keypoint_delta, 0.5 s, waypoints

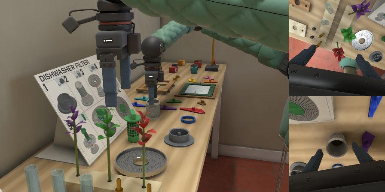R 27 358 1105, 0 100 0, 16 0 99, 79. L -54 160 547, 0 100 0, 15 0 99, 110. Camera 440, -1 30 95, 100 2 0

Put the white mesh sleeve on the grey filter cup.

R500530499506501529497499474 L500500500
